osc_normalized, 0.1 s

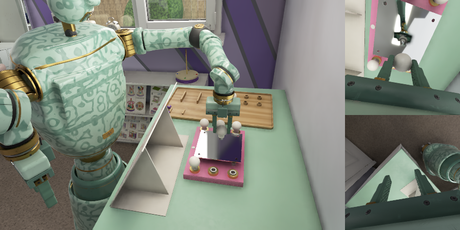R 395 -373 281, 0 0 -100, -99 17 0, 53. L 561 180 155, 0 -2 -100, 92 38 0, 38. Base. Camera 855 -509 700, -50 68 -54, 83 56 -7

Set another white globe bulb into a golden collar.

[0.000, 0.000, 0.000, 0.000, 0.000, 0.000, 0.03, 0.018, -0.135, -0.025, 0.014, -0.001, 0.123, 0.49, 0.000, 0.000, 0.000]
